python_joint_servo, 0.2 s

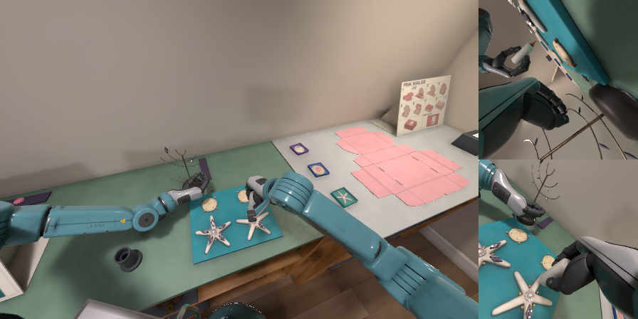R joints 47 17 -59 115 22 -84 41, 444 19 103, 0 7 -100, 87 49 4, 21, tips 15 28 124, 21 64 126, 4 63 124. L joints 52 63 -94 106 -88 -37 61, 523 238 90, 99 7 -9, -7 100 0, 8, tips 15 -35 125, 21 -57 126, 4 -59 126. Torso joints 293. Base. Head 10 44. Camera 155 14 572, 71 13 -70, 18 -98 0
right.servo_j([0.826, 0.292, -1.037, 2.000, 0.393, -1.468, 0.723])
right.gripper.move(0.021)
right.move_thumb(0.015, 0.028, 0.124)
right.move_index(0.021, 0.064, 0.126)
right.move_middle(0.004, 0.063, 0.124)
left.servo_j([0.916, 1.107, -1.640, 1.857, -1.527, -0.644, 1.069])
left.gripper.move(0.008)
left.move_thumb(0.015, -0.035, 0.125)
left.move_index(0.021, -0.057, 0.126)
left.move_middle(0.004, -0.059, 0.126)
torso.move(0.293)
base.move(0.000, 0.000, 0.000)
head.move(0.176, 0.769)

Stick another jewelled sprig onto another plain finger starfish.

right.gripper.move(0.005)
right.move_thumb(0.016, 0.036, 0.122)
right.move_index(0.021, 0.057, 0.124)
right.move_middle(0.004, 0.062, 0.125)
left.gripper.move(0.003)
left.move_thumb(0.015, -0.037, 0.124)
left.move_index(0.021, -0.054, 0.125)
left.move_middle(0.004, -0.058, 0.126)
